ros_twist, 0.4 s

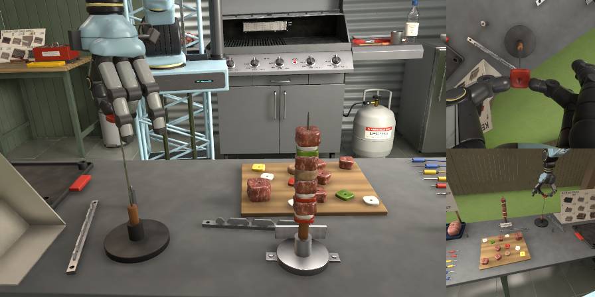R 828 0 1081, 5 -5 -100, 76 65 0, 27, tips 0 -28 158, 30 94 176, 0 23 160, -30 95 176. Base. Camera 1487 181 1278, -92 1 -38, 3 100 -5

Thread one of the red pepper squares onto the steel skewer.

twist: {linear: {x: -0.002, y: 0.001, z: -0.107}, angular: {x: -0.49, y: -0.41, z: -0.01}}
gripper: {position: 0.012}
thumb: {thumb_x: 0.000, thumb_y: 0.000, thumb_z: 0.000}
index: {index_x: 0.000, index_y: 0.000, index_z: 0.000}
middle: {middle_x: 0.000, middle_y: 0.000, middle_z: 0.000}
ring: {ring_x: 0.000, ring_y: 0.000, ring_z: 0.000}
cmd_vel: {linear: {x: 0.000, y: 0.000}, angular: {z: 0.000}}
